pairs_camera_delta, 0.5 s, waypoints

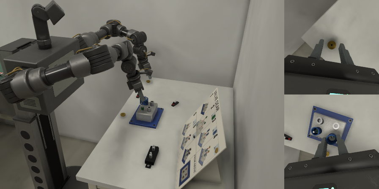R -1 15 1347, 30 79 54, 23 49 -84, 27. L 46 -133 1788, 30 77 56, 32 47 -82, 44. Base. Camera 830, 0 -87 -50

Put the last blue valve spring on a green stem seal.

R: position x=+0 y=+32 z=+18 grip=-27 | L: position x=+0 y=+0 z=+0 | base forward=+0 left=+0 turn_left=+0.0
